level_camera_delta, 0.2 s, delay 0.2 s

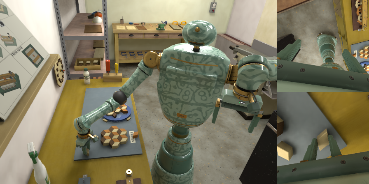R -277 894 784, 0 100 0, -30 0 -95, 29. L 347 433 514, 0 100 0, -93 0 37, 110. Base. Camera 935, 2 52 85, 100 -4 0

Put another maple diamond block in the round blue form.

R507462511500506500492 L500500500 B500500500
